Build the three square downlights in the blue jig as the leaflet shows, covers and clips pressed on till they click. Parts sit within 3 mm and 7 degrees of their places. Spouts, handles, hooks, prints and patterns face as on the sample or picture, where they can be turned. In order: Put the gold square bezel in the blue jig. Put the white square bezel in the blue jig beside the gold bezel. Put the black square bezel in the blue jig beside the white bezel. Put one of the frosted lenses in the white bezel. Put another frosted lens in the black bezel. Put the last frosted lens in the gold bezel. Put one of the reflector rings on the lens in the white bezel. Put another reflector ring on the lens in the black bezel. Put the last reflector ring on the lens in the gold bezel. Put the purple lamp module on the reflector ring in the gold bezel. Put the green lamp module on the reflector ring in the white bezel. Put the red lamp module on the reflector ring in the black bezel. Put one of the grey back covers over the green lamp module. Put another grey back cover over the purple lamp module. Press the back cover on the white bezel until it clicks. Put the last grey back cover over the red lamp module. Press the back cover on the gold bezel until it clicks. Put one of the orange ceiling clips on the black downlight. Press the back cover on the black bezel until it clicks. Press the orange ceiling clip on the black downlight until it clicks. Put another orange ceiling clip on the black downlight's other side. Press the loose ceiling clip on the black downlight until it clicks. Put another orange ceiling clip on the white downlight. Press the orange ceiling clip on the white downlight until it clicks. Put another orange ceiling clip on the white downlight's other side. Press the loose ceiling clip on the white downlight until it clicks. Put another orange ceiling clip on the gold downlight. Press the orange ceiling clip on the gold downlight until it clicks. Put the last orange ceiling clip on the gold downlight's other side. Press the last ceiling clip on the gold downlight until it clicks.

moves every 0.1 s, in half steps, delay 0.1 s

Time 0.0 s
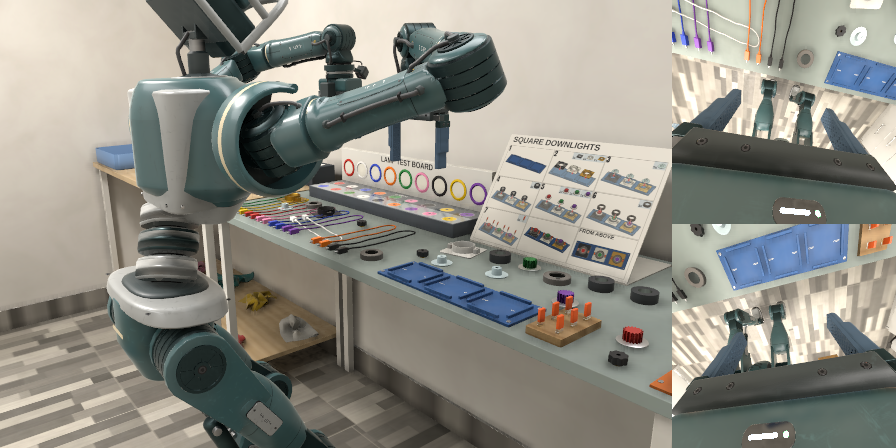C516 R541551522499600500558501419110e547508448 L506544597501600500559499419110e444502638

hold
B504501498
B515504491
B529509483
B542512475
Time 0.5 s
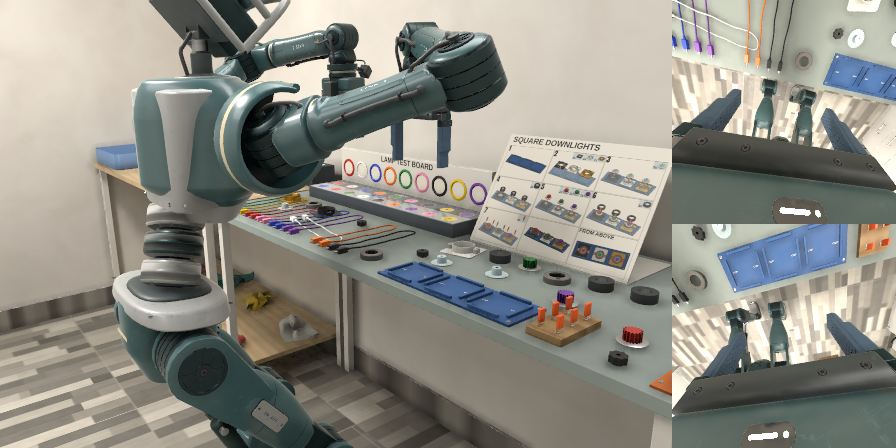C516 R543550523500600500557501418110e548508449 L509544598501600500558499418110e446502640

B552514470
B556515468
B556516468
B552514470
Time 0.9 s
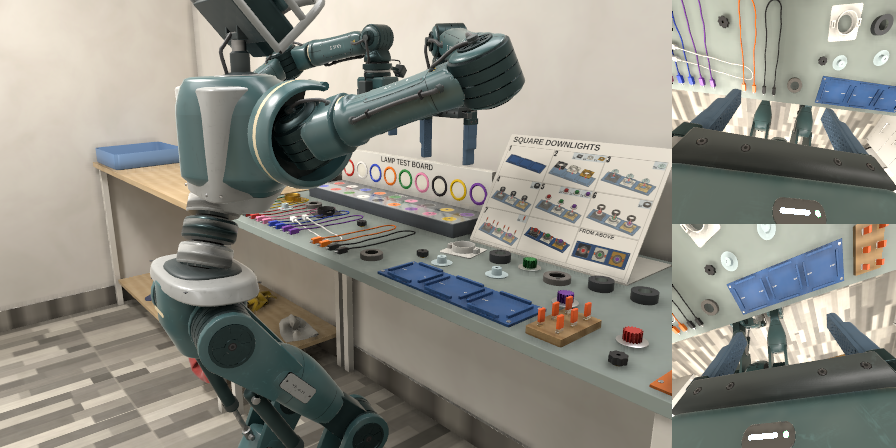C516 R558551532499600500549501413110e555508457 L531544610501600500550499413110e470502655

B544512474
B531509482
B516505490
hold
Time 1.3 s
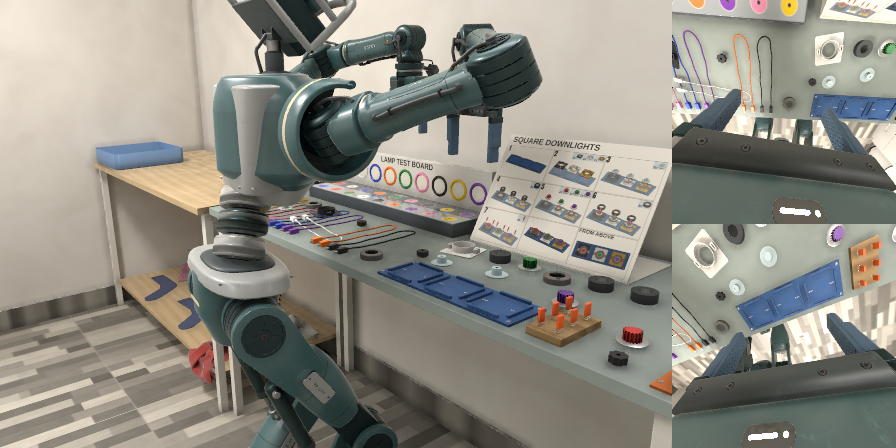C516 R570551538499600500543501410110e562508463 L549544617500600499544499410110e493502668

hold
hold
hold
hold
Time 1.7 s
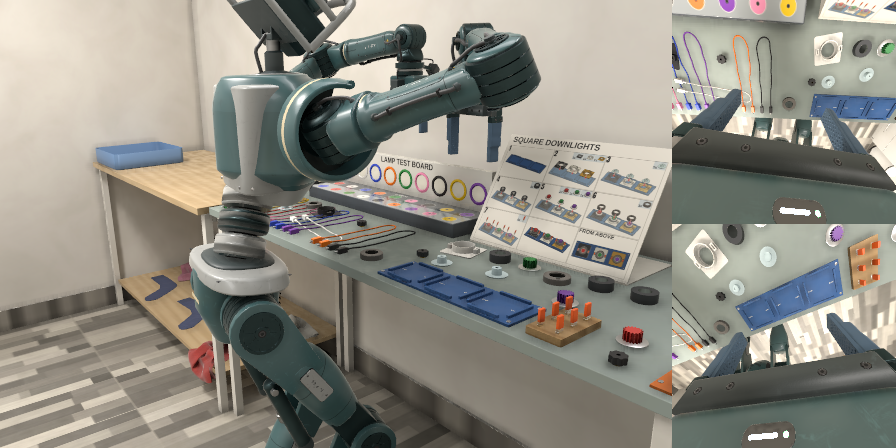C516 R570551537499600500543501410110e563508464 L548544617501600500544499410110e494502668

hold
hold
R504516520500506500460 L486508524500494500460
R508534545500512500460 L471516550500488500460
R510550566499516498462 L457522574500484500461
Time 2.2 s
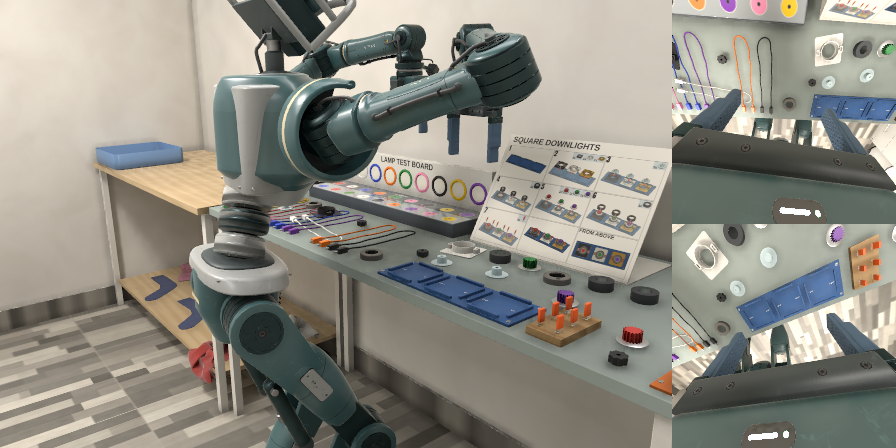C516 R570552539499600500541501409105e564508465 L547544618501600500545499411107e493503669

R513562580499518498500 L447526587501480502500
R513568582500520500500 L444528592501478502500e413528548
R515570581502522499500 L442528594500478503500e409528541
R515572581502520499500 L444528592501478502500e407532535
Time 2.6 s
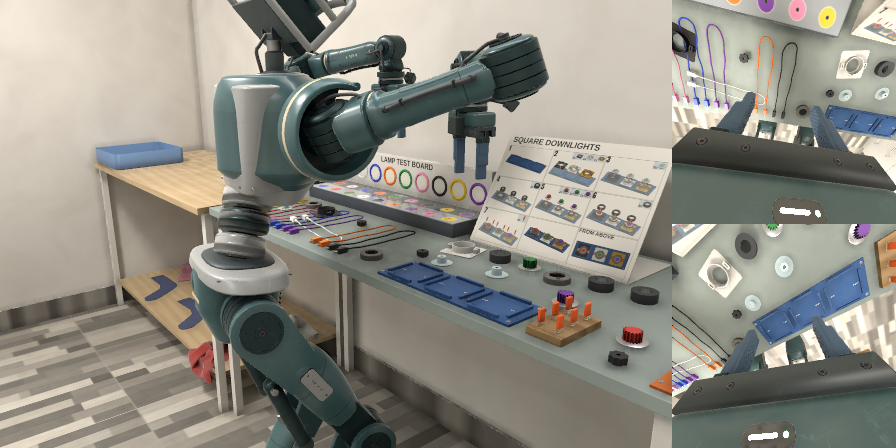C516 R573565554500600499529499404069e571507480 L537550636501600500558500418071e477508680

R513574580502520499500 L444530592500478500500e408536526
R513574580503520500500 L444532592500478500500
R514576577503520500500e517528581 L444534592501478502500
R515578575502518499500e513532582 L445534591501478502500
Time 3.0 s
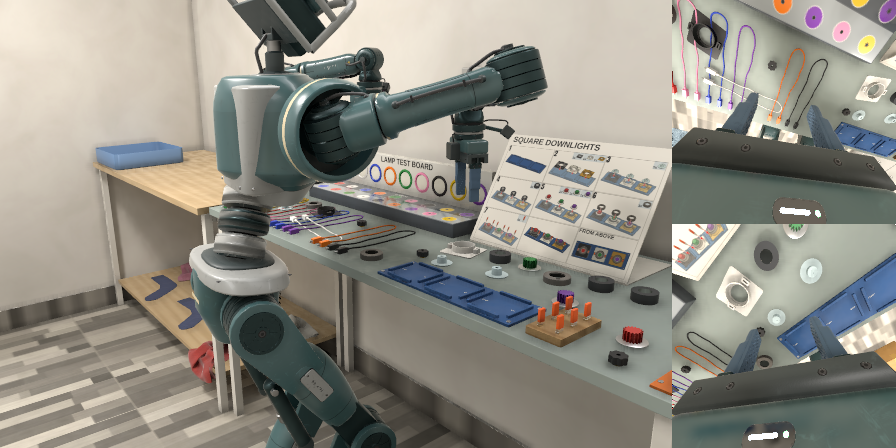C516 R575580571500600499514499401067e577512498 L524557656501600500570499429068e457516686

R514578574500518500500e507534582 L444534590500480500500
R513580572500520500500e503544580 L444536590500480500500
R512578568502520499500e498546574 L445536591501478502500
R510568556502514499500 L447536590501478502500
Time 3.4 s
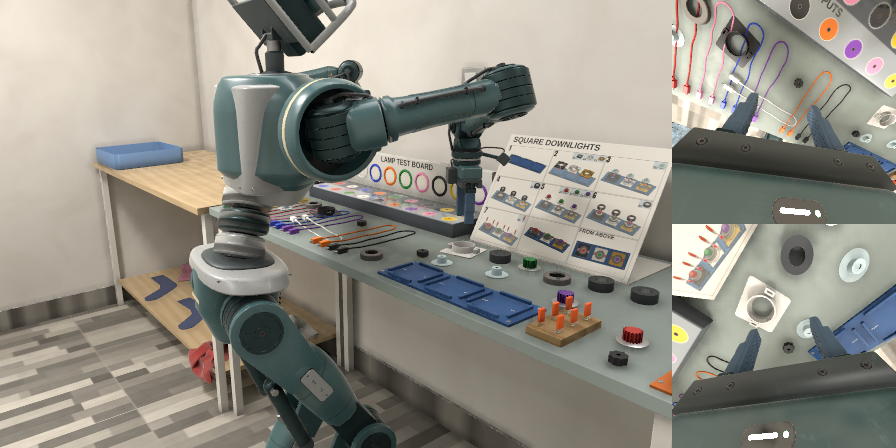C516 R578597587500600499500499400067e579519516 L512564676501600499581499441068e439524686

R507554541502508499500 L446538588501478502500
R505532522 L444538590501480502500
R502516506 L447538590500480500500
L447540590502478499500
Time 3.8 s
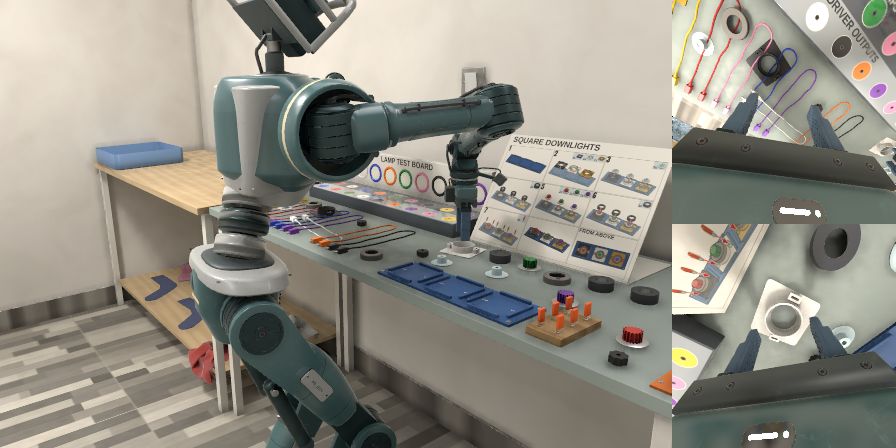C516 R579609596500600500493500400067e578527526 L500572695500600500589500455068e428530683

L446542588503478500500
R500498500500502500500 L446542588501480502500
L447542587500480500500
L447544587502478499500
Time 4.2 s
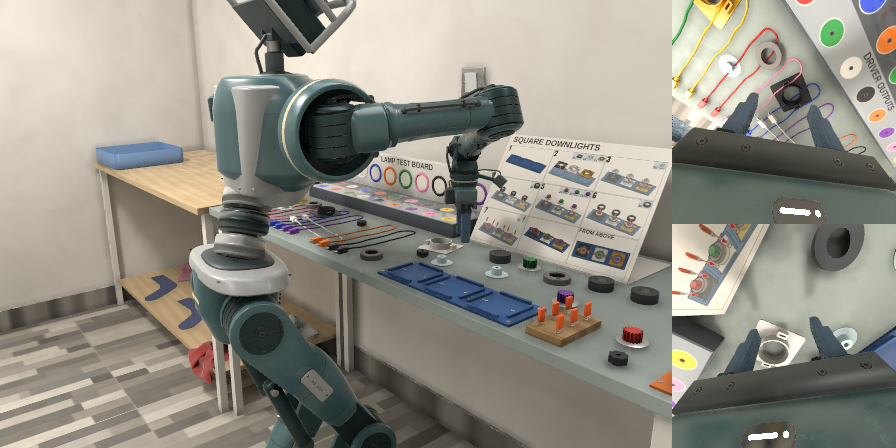C516 R579610596500600500492500400067e578527526 L489581714500600500595500469068e422532681

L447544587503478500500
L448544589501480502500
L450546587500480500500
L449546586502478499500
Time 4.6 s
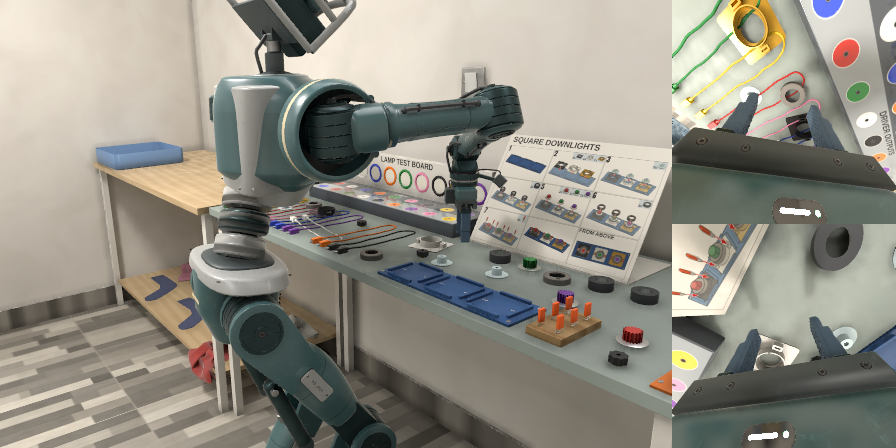C516 R579610596500600500492500400067e578527526 L477591733500600500599500485068e423533681

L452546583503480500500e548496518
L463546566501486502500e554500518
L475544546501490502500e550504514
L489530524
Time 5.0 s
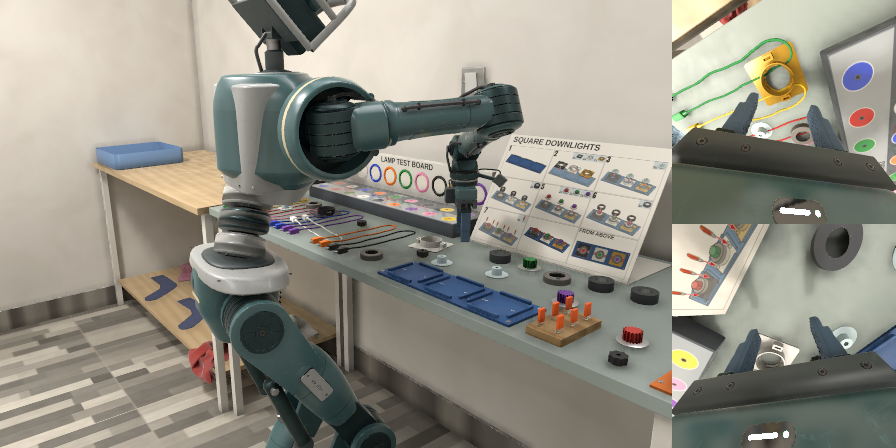C516 R579610596500600500492500400067e578527527 L466601750500600499600500499068e433532685

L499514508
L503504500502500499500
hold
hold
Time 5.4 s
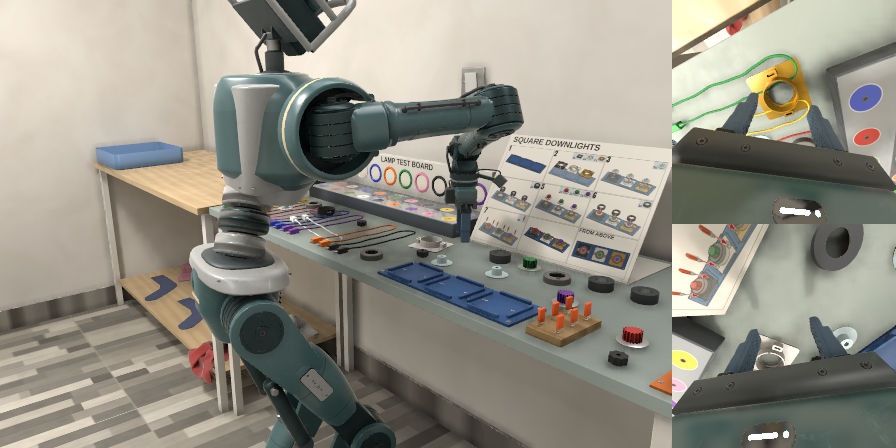C516 R579610596500600500492500400067e578527526 L465605753500600500600500501068e437533686

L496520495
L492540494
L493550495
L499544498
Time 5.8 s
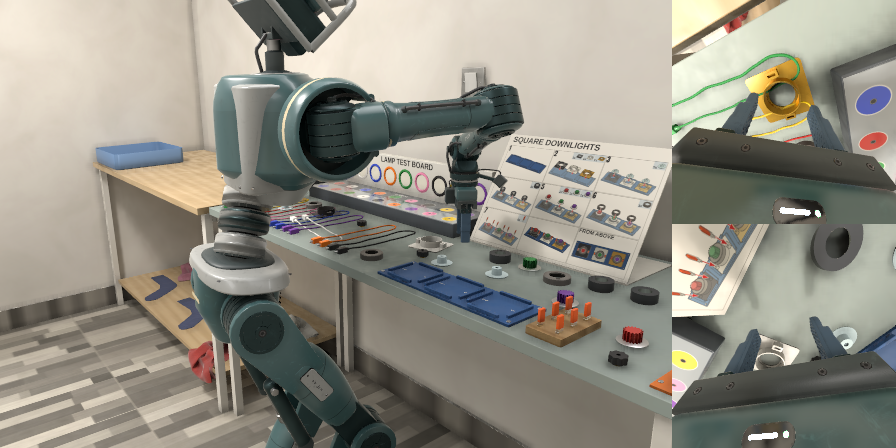C516 R579610596500600500492500400067e578527526 L464609753500600500600500501068e436534686

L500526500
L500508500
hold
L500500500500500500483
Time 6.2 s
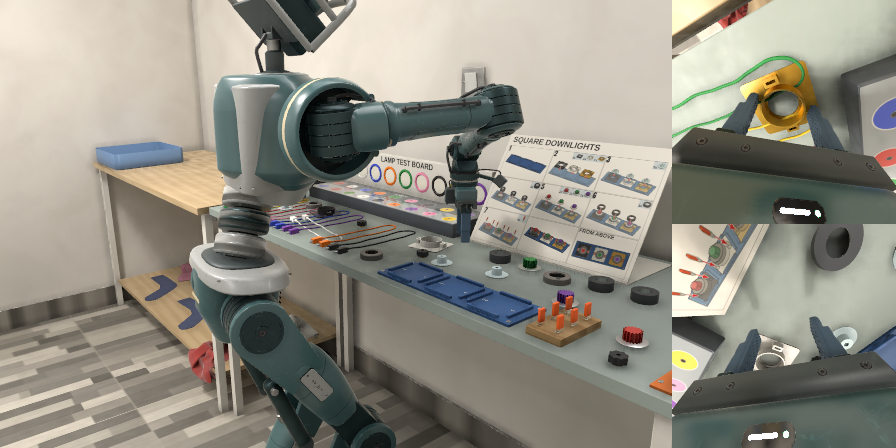C516 R579610596500600500492500400067e578527526 L464616752500600500600500501068e438536686

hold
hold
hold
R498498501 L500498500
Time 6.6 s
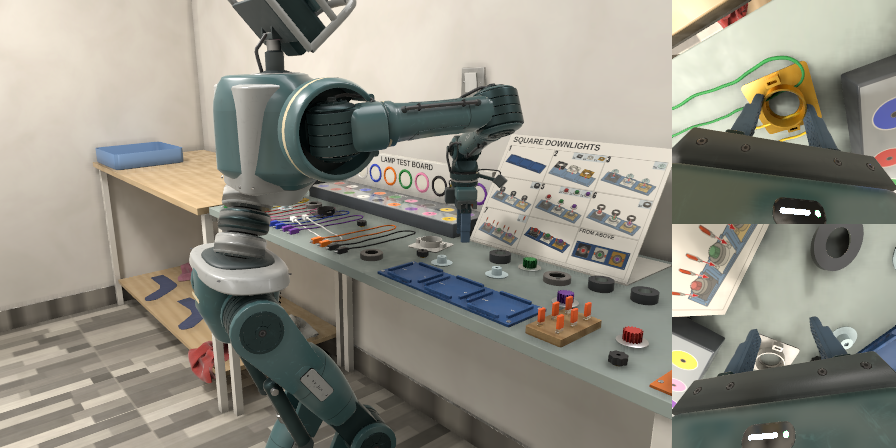C516 R579610596500600500492500400067e578527526 L464616752500600500600500501055e438536686

R485488510 L500490500500500500495
R468480524 L500478500
R443484541 L500458500
R428496551 L505440496
